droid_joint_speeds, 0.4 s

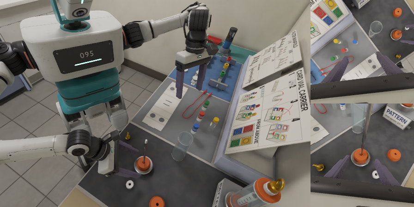R joints 77 36 -91 107 -109 45 9, 484 25 867, 26 59 -76, 91 -41 0, 86. L joints 136 67 -109 117 -73 95 -132, 405 310 1076, 21 0 -98, -1 -100 0, 96. Torso joints 334. Base. Camera 712 -101 1514, -53 42 -74, 54 84 10

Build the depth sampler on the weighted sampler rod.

[0.18, 0.66, 0.07, 0.65, -0.05, 0.18, 0.40, 0.56, 0.00, 0.00, 0.00, 0.00, 0.00, 0.00, 0.00, 0.25, 0.001, 0.000, 0.000, 0.000]
